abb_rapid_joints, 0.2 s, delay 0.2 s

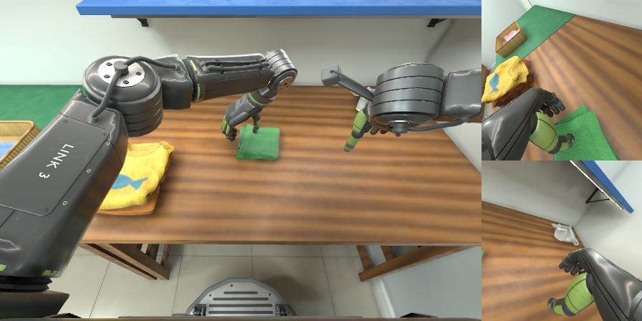R joints 128 55 -121 132 -115 90 -65, 436 -266 153, 13 -1 -99, 76 -64 10, 60, tips 15 9 124, 21 84 125, 4 84 125, -12 85 122, -27 87 109. L joints 96 -7 -106 55 85 -99 146, 557 -13 56, 8 -18 -98, -11 -98 17, 48, tips 15 -15 124, 21 -78 125, 4 -78 125, -13 -79 122, -27 -81 110. Torso joints 306. Base. Head 0 52. Camera 98 -2 488, 62 0 -78, 0 -100 0
T_ROB_R: MoveAbsJ [127.6,55.0,-121.1,132.2,-115.5,90.5,-64.7], vmax, fine, tool0;
T_ROB_R: g_MoveTo 60.4;
T_ROB_R: Set_thumb [14.7,8.8,124.2];
T_ROB_R: Set_index [21.0,84.2,125.2];
T_ROB_R: Set_middle [4.1,84.2,125.2];
T_ROB_R: Set_ring [-12.3,85.0,121.6];
T_ROB_R: Set_little [-27.4,86.9,109.1];
T_ROB_L: MoveAbsJ [96.2,-6.9,-106.2,55.1,85.1,-99.3,145.9], vmax, fine, tool0;
T_ROB_L: g_MoveTo 47.7;
T_ROB_L: Set_thumb [14.8,-15.3,124.2];
T_ROB_L: Set_index [20.6,-77.7,125.1];
T_ROB_L: Set_middle [3.7,-78.2,124.9];
T_ROB_L: Set_ring [-12.7,-79.5,121.9];
T_ROB_L: Set_little [-27.0,-80.6,109.6];
Set_torso [305.8];
Set_base [0.0,0.0,0.0];
Set_head [-0.1,51.5];

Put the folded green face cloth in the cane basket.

T_ROB_R: g_MoveTo 60.6;
T_ROB_R: Set_thumb [14.8,8.1,124.3];
T_ROB_R: Set_index [21.0,83.9,125.1];
T_ROB_R: Set_middle [4.1,84.3,125.2];
T_ROB_R: Set_ring [-12.7,84.8,121.1];
T_ROB_L: MoveAbsJ [95.3,-7.8,-105.6,53.4,84.3,-99.7,146.0], vmax, fine, tool0;
T_ROB_L: g_MoveTo 48.0;
T_ROB_L: Set_thumb [15.0,-15.0,124.0];
T_ROB_L: Set_index [20.6,-77.8,125.1];
T_ROB_L: Set_middle [3.7,-78.2,124.4];
T_ROB_L: Set_ring [-12.8,-79.3,121.9];
T_ROB_L: Set_little [-27.0,-80.4,109.6];
Set_base [0.0,0.1,0.0];
Set_head [0.1,51.5];
